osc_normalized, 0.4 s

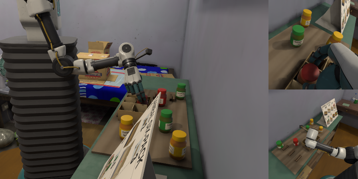R 460 -385 98, 33 -10 -94, -20 -98 4, 49, tips 15 15 124, 24 79 126, 7 79 126, -10 41 61, -22 39 57. Base. Camera 263 -1209 450, 18 92 -36, 98 -17 4

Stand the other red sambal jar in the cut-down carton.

[0.171, 0.123, 0.189, 0.001, -0.001, 0.314, -0.13, -0.001, -0.020, 0.000, -0.006, 0.010, 0.000, 0.000, 0.020, 0.000, 0.000, -0.002, 0.006, -0.002, 0.001, 0.005, 0.000, 0.000, 0.000]
